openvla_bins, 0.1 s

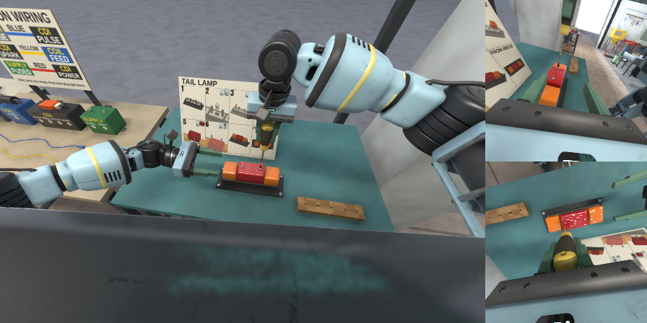R 66 -71 491, -2 61 79, -99 -12 6, 32. L -86 6 565, 99 15 8, -7 79 -61, 70. Base. Head 4 52. Camera 596, 0 -62 -79

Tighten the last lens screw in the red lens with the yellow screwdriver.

128 129 128 128 105 97 54 128 128 128 128 128 128 161 128 128 128 128 128
